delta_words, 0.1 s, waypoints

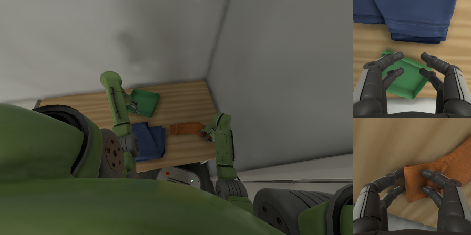R 214 772 281, -5 100 6, -69 -8 72, 34, tips 18 -25 146, 18 25 146, -18 26 146, -18 -24 146. L -295 634 398, 0 100 0, -99 -1 -16, 32, tips 18 24 147, 18 -24 146, -18 -24 146, -18 24 146. Base. Camera 790, 0 88 48, 100 0 0

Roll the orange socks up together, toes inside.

R left 2 down 4 tipaway 0 close 7t500504500i500496501m500497500r500505500 L right 1 tipaway 0 open 1i500499500m500499500r500501500 B500501500
